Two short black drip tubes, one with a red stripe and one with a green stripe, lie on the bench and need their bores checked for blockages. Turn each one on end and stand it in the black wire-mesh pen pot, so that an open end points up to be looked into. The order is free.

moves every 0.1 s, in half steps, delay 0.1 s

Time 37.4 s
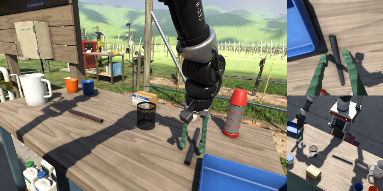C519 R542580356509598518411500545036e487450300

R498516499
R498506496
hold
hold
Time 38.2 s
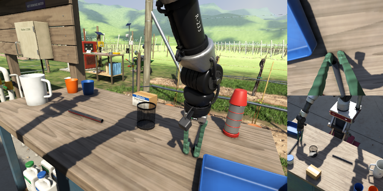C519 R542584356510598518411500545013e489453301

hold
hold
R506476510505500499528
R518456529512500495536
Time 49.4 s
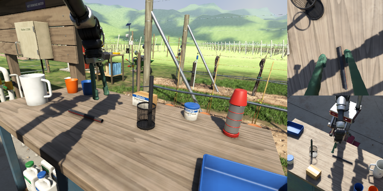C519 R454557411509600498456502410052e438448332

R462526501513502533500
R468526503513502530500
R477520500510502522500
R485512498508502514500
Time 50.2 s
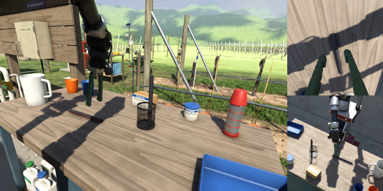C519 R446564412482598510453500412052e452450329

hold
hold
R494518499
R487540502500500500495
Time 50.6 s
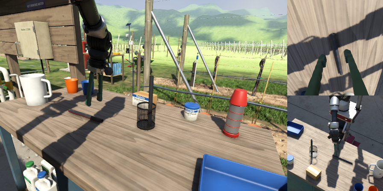C519 R446564412482598510453500412052e452450329

R485558503
R486566504500502500489
R490562501
R494548499503500499493
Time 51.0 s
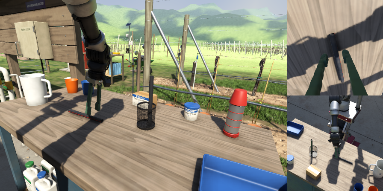C519 R443578413481598509453499412041e452457333

R497530498
R498516496500500500500
R498506499
hold
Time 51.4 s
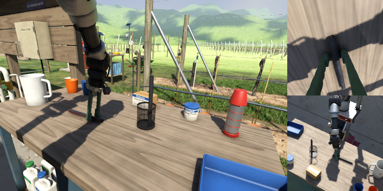C519 R443584413481598509453500412034e452462336

hold
R499496495501500498478
hold
R498498499500500500500
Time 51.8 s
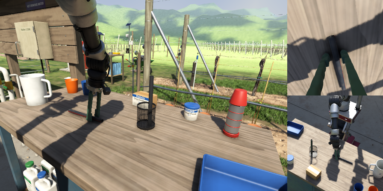C519 R443584413482598510453500412024e452462336

R498498499
hold
R498498496500500500495
hold
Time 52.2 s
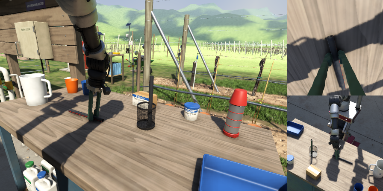C519 R443584413482598509453500412016e452462336

hold
R500482496498500492500
R503462495494498483500
R506440494490496473500
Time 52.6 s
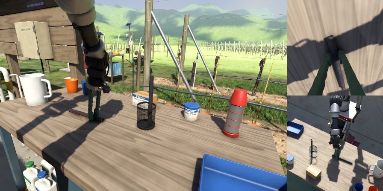C519 R444582413485599508453500412016e451461336

R513428494487496467500
R521424491483496465500
R526422492484496463500
R529422489485498461500
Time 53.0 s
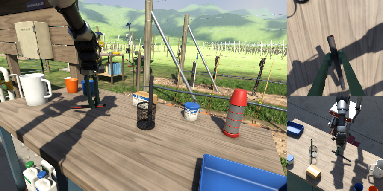C519 R448567412508600498456502410016e437453336

R532424488485498461500
R537428489484496463500
R541430489484496463500
R545430487484496463500
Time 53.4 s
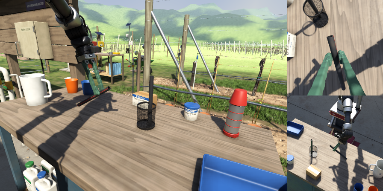C519 R456551411535593488459504409016e425451336

R545432487484496463500
R549436487484496463500
R552436486484496463500
R552440486484498463500
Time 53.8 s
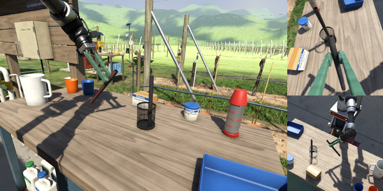C519 R466537409559578480463504407016e418452338

R555440485485496461500
R559444486487496462500
R560446484484496463500
R565450484484496463500
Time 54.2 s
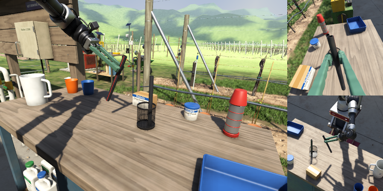C519 R481523406580554473467502406016e414456340

R565456487486496464500
R566466485486496464500
R565476484487496467500
R548488489492496474500
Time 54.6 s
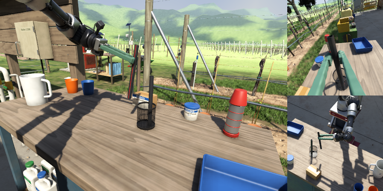C519 R494516404590531471469501405016e413460342

R530496492494498483500
R511498493
hold
R499496495
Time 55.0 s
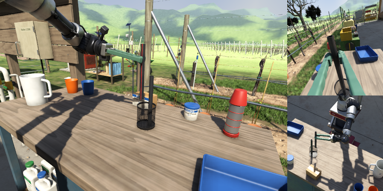C519 R500515404594521471471500404016e413464344

hold
hold
hold
R507520492
R512544491501500498500
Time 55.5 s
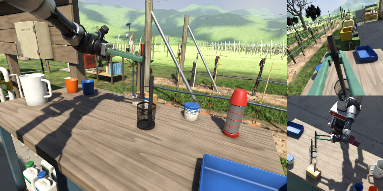C519 R500515404593521471471500404016e414464344

R508574493
R501590498
R498590496
R499580495
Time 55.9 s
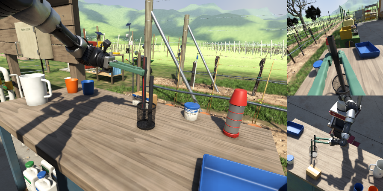C519 R502530403594520471470500405016e415473347

R499558495
R496540495
R496520495
R499508495
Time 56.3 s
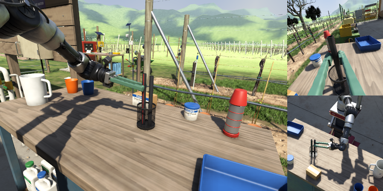C519 R502544403594520471470500405016e415482350

hold
hold
R498502496
hold
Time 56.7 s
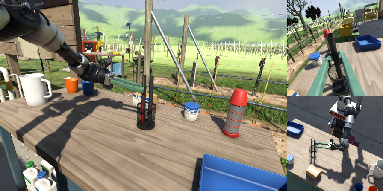C519 R502545403594520471470501404016e415483350

hold
R498502496500500500510
R498502496500500500504
R500498496500500500522
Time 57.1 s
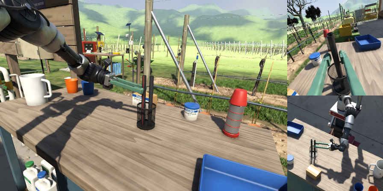C519 R502546403594520471470500405026e415483350

hold
hold
R498496496
R493494496500500500505
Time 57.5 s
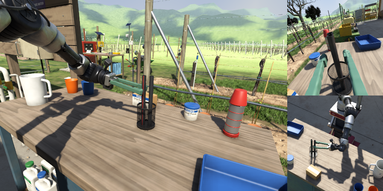C519 R502546403593520471470500405045e415484350

R479490500
R462486506501500498530
R441476514
R428466516500500500531
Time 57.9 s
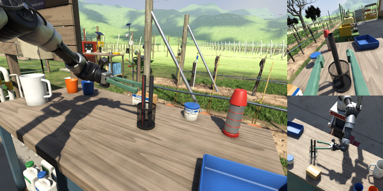C519 R497544405594520471470501405076e413483350

R425456514
R434454510
R451458509
R467466504
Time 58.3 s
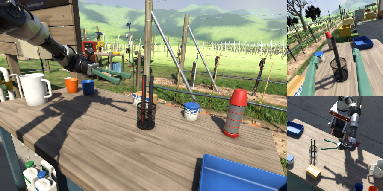C519 R482535409594520471470501404096e406481349

R485480498
hold
hold
hold
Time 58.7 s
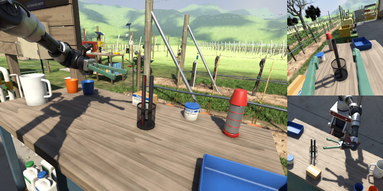C519 R479532410593520471470500405096e405480349

hold
hold
hold
hold
hold
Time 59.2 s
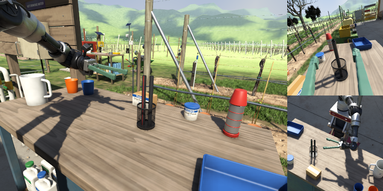C519 R479532410594520471470500405096e405481349

hold
hold
hold
hold
